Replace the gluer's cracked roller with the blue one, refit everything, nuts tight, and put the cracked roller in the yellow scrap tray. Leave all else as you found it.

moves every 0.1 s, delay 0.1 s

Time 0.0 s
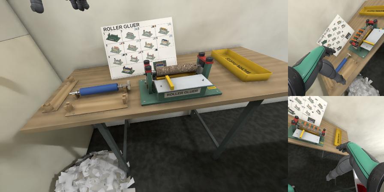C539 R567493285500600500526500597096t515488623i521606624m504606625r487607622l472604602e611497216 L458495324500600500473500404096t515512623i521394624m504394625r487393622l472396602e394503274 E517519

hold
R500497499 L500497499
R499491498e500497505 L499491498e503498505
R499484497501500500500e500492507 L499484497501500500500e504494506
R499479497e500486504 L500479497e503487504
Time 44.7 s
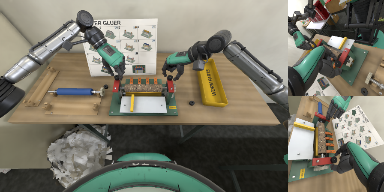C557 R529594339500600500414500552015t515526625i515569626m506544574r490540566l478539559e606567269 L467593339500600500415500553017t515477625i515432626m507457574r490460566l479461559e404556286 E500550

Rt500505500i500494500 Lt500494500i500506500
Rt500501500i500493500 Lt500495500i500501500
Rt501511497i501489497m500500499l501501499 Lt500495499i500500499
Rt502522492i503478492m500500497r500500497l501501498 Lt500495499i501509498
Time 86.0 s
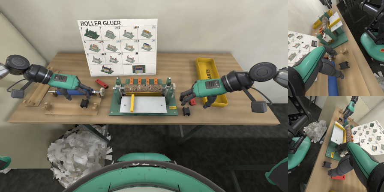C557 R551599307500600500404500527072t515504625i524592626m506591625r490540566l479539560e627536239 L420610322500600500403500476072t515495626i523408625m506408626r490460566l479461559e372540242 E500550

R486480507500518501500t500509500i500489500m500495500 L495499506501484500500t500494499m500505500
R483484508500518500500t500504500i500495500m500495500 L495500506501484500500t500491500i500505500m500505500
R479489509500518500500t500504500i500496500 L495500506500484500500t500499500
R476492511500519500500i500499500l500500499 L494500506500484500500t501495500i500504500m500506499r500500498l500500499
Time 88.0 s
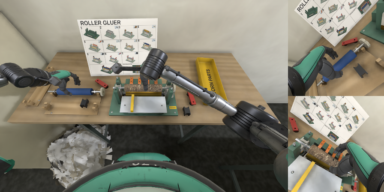C557 R500598331500600500498500600050t515514624i524579625m506579626r490541566l478539560e577580280 L409610335500600500485500401052t515487625i523420625m506420625r490460566l478461560e371535237 E500550

R501516500 L498499504500490500500
hold
hold
L500500499
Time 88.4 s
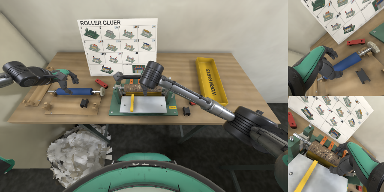C557 R500606331500600500500500600050t515514624i524579625m506579626r490541566l478539560e577582278 L408610336500600500500500400052t515487625i523420625m506420625r490460566l478461560e371537239 E500550

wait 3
L500501499
hold
L500500499
hold
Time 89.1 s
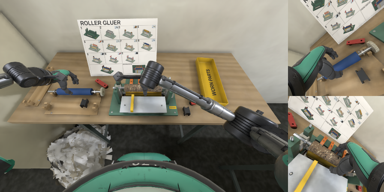C557 R500606331500600500500500600050t515514624i524579625m506579626r490541566l478539560e578582278 L408611336500600500499500400052t515487625i523420625m506420625r490460566l478461560e371537239 E500550

hold
Rt500505500i500495500m500495500 L501512499t500495500i500505500m500505500
L501524499
Rt500505500i500495500m500495500 L501525499t500495500i500505500m500505500
Rt500504500i500495500m500495500 L500516500t500495500i500505500m500505500
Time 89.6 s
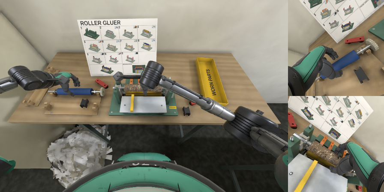C557 R500606331500600500500500600043t515517624i524576625m506575626r490541566l478539560e577582278 L408616336500600500499500400045t515484625i523424625m506423625r490460566l478461560e372539239 E500550

Rt500504500i500495500m500495500 L501508500t500496500i500505500m500505500
Rt500504500i500495500m500495500 Lt500495500i500505500m500505500
Rt500504500i500499500m500499500 L500500499t500495500i501500500m501500500
Rt500506499i500497499m500496498 Lt500495500i500499500m500499500
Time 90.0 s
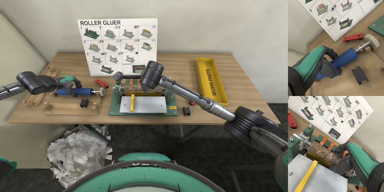C557 R500606331500600500500500600034t515521625i524571626m506571626r490541566l478539560e577582278 L408620336500600500499500400035t515478625i523428626m506428626r490460566l478461560e372541240 E500550

Rt501519495i499490497m500490496r500500497l501500498 Lt500494499i500504499m500504499
Rt503530490i498484496m500484494 Lt501483495i499513497m499512496r500500497l501500498
Rt503532488i498483495m499483493r500500497l501500497 Lt502472490i498519495m499518494
Rt503532488i498482495m499482493r500500497l501500497 Lt503469488i498519495m499518493r500500497l501499497
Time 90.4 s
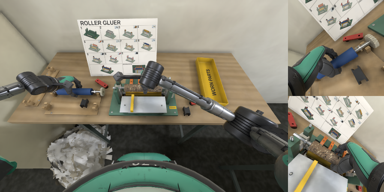C557 R500606331500600500500500600031t515524624i524570625m507570625r490540564l479539558e578582277 L408620336500600500499500400031t515475624i524429625m506429625r490460565l479461559e372541240 E500550

Lt503468488i498519495r500500497l501500497
Rr500500497l500500498 Lm500517494r500500497l501500497
Rr500500497l500500498 Lr500500497l500500498
Lr500500497l500500498
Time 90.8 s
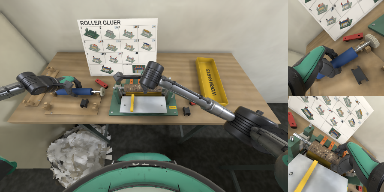C557 R500606331500600500500500600030t515524624i524570625m506570625r490540561l479539555e578582277 L408621336500600500499500400030t515474624i524430625m506430625r490460561l479461555e372541240 E500550

Rr500501497l500501498 L500497500
R500497499 L500497501r500499497l500499498
hold
Rm499483494r500501498l500501499
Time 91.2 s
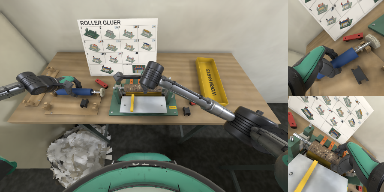C557 R500606331500600500500500600030t515524624i524570625m506570625r490541558l479540553e578582277 L408621336500600500499500400030t515475624i524430625m507430625r490460559l479460553e372541240 E500550

Lr500499499l500499498
hold
R500492499r499502499l500501499 L500494500
R500483499 L500487499t504468488r499499499
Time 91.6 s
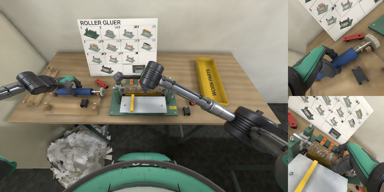C557 R500605331500600500500500600030t515524624i524570625m506570625r490542556l478541551e577582277 L408620336500600500499500400029t516475624i524431625m507430625r490459557l478459551e372541240 E500550

R500475500 L500481499
R501471499e497490511 L501475499
R501471499 L501472499
R500471499 L500468500
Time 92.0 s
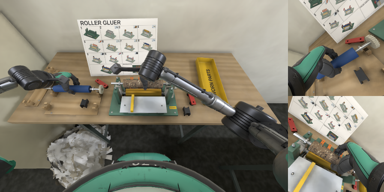C557 R500596331500600500500500600030t515524624i524570625m506570625r490543556l478542551e576580280 L408613336500600500499500400029t516475624i524430625m507430625r490458556l478459551e372538239 E500550

R501472500500499500500 L502466499
R504471502500498500500 L505465499500499500500
R513476508500494500500 L510467499
R524488515500487500500 L516469499
